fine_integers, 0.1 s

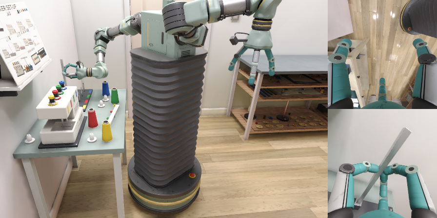R 435 -527 202, 81 -58 1, -58 -81 -1, 6, tips 0 -17 132, 7 6 132, -4 6 132. L 163 586 443, 0 0 -100, 0 -100 0, 142, tips 0 82 147, 71 -41 147, -71 -41 147. Base. Camera 930 957 698, -61 -65 -46, -74 67 3
43513,-52701,20162,18558,-6081,18760,620,0,-1699,13241,695,616,13157,-361,602,13191,16254,58609,44309,31406,3,-25,14210,0,8200,14657,7105,-4108,14653,-7109,-4103,14653,0,0,0

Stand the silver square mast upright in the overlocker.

43533,-52608,19601,18614,-6091,18711,945,0,293,11734,-1371,-778,10855,1679,-1007,10704,16259,58623,44294,31409,1,-35,14210,0,8202,14656,7108,-4110,14652,-7111,-4104,14652,-11,4,-1
